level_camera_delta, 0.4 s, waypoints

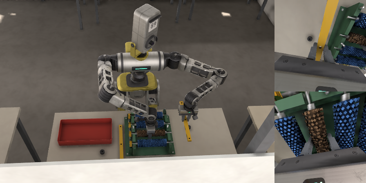R 125 1472 941, 0 100 0, -6 0 100, 46. L 347 1380 990, 0 100 0, -100 0 -6, 21. Base. Camera 2346, 2 75 66, 100 -3 0

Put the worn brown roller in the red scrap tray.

R498449500500500500490 L499499500500500500479 B500500500
